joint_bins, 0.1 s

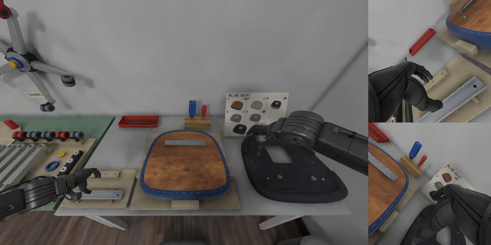R joints 61 78 -58 133 58 -75 56, 448 -278 1052, 0 0 -100, 100 0 0, 61, tips 13 -10 103, 13 89 104, 5 37 62, -9 33 56, -18 33 50. L joints 49 102 -88 131 25 -32 68, 350 386 901, 0 0 -100, -100 0 0, 50, tips 13 -8 105, 20 -70 106, 6 -70 105, -9 -33 55, -18 -33 50. Torso joints 766. Base. Head 0 42. Camera 135 0 1443, 74 0 -67, 0 -100 0

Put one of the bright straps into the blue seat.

128 128 128 128 128 128 128 192 128 128 128 128 128 128 128 128 128 128 128 128 128 128 128 127 127 127 124 127 131 129 157 128 128 128 128 128 128 128 128 128 128 128 128 128 128 128 128 128 128 128 128 128
